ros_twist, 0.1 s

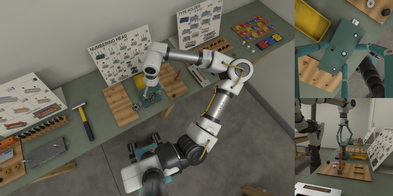R 444 -161 126, 0 0 -100, -99 -14 0, 65, tips 0 -46 199, 29 20 199, -30 20 199. Camera 142 -28 868, 34 -12 -93, -35 -94 0

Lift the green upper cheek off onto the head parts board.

twist: {linear: {x: 0.046, y: -0.052, z: 0.074}, angular: {x: 0.00, y: 0.00, z: 0.00}}
gripper: {position: 0.050}
thumb: {thumb_x: 0.000, thumb_y: 0.000, thumb_z: 0.000}
index: {index_x: 0.000, index_y: 0.000, index_z: 0.000}
middle: {middle_x: 0.000, middle_y: 0.000, middle_z: 0.000}
